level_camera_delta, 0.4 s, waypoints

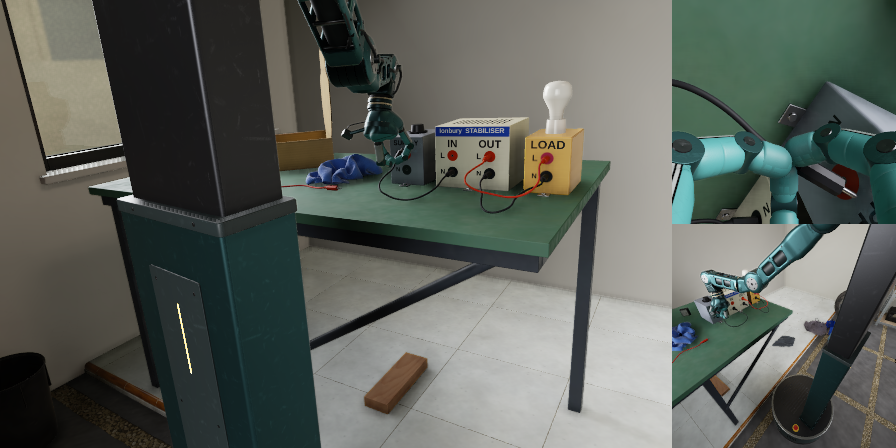R 132 237 1251, 24 91 34, 52 -42 75, 0, tips 0 -4 133, 9 5 139, -9 5 139. Base. Camera 305, -2 30 95, 100 8 0

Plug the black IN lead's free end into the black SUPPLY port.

R500540500t500497501i489494493m510494493 B500500500
